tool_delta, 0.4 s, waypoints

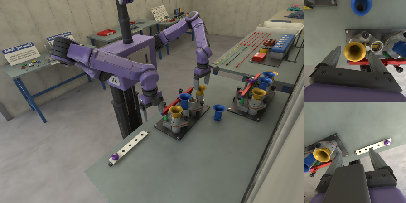R -49 532 627, 0 100 0, -81 0 -59, 84. L 254 584 936, 1 100 0, -80 0 -60, 84. Base. Camera 781, -6 59 81, 100 10 0

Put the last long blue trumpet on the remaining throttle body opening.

R500500500 L584497518500500535505 B500500500
